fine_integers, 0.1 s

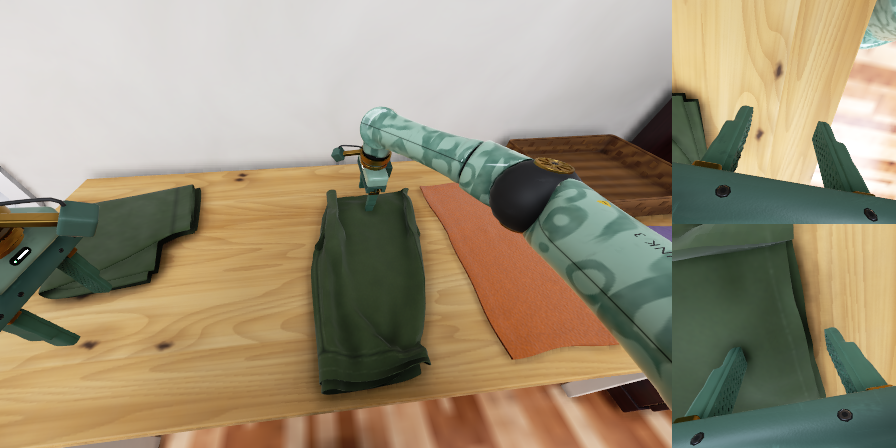R 716 -141 816, 19 3 -98, 98 4 19, 72. L 370 289 952, 0 1 -100, -100 3 0, 55. Base. Head -6 46. Camera 209 -8 1236, 69 -7 -72, -10 -100 0
71611,-14120,81646,20838,21826,2270,7159,36970,28887,95215,-21811,22522,54,5520,0,0,0,-993,7988

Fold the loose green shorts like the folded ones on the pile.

71707,-14102,80083,21014,22009,1845,7160,36968,28894,95215,-21785,22550,45,5520,-3,7,2,-992,7982
